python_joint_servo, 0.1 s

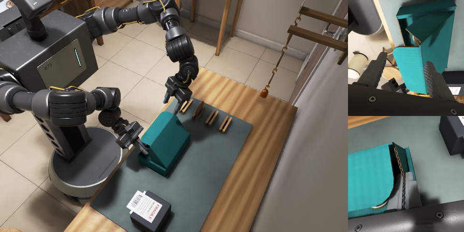R joints 111 -3 -124 116 -74 -40 33, 572 -61 128, 77 1 -64, -1 -100 -2, 2. L joints 116 18 -113 76 -70 45 39, 576 128 229, -17 -30 -94, 91 -40 -4, 60. Torso joints 672. Base. Camera 926 -484 1090, -29 53 -80, 86 51 3
right.servo_j([1.943, -0.050, -2.164, 2.030, -1.292, -0.699, 0.582])
right.gripper.move(0.002)
left.servo_j([2.018, 0.307, -1.973, 1.321, -1.224, 0.784, 0.674])
left.gripper.move(0.060)
torso.move(0.672)
base.move(0.000, 0.000, 0.000)

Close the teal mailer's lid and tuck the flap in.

right.servo_j([1.941, -0.048, -2.165, 2.031, -1.289, -0.702, 0.583])
right.gripper.move(0.000)
left.servo_j([1.936, 0.261, -1.930, 1.169, -1.193, 0.882, 0.944])
torso.move(0.673)
